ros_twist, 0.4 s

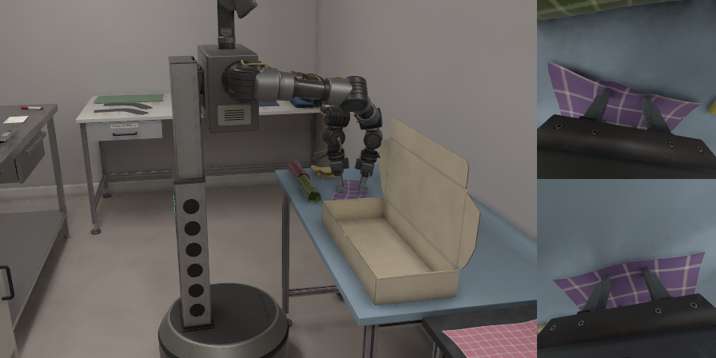R 561 -106 15, -15 6 -99, -37 -93 0, 56. L 481 -76 16, 16 -7 -99, 37 93 -1, 55. Base. Camera -221 -1989 776, 20 92 -34, 98 -21 -1

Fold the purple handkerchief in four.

right_twist: {linear: {x: 0.000, y: 0.000, z: -0.004}, angular: {x: 0.00, y: 0.00, z: 0.00}}
right_gripper: {position: 0.052}
left_twist: {linear: {x: 0.000, y: 0.001, z: -0.003}, angular: {x: 0.01, y: -0.01, z: 0.00}}
left_gripper: {position: 0.052}
cmd_vel: {linear: {x: 0.000, y: 0.000}, angular: {z: 0.000}}
